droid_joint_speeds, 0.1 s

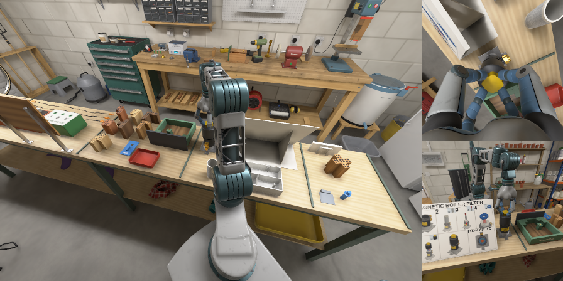R joints 33 -10 17 89 0 74 -82, 562 -245 186, 0 0 -100, 52 85 0, 39, tips 0 -28 156, 28 0 157, 0 29 157, -30 0 157. Torso joints 589. Base. Camera 8 118 713, 59 -40 -71, -56 -83 0

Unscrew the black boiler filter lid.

[0.09, -0.10, -0.01, -0.04, -0.02, 0.05, -0.62, 0.86, 0.000, 0.000, 0.000, 0.000, 0.000, 0.000, 0.000, 0.000, 0.000, 0.000, 0.000, 0.000, 0.000, 0.000, 0.000, 0.00]
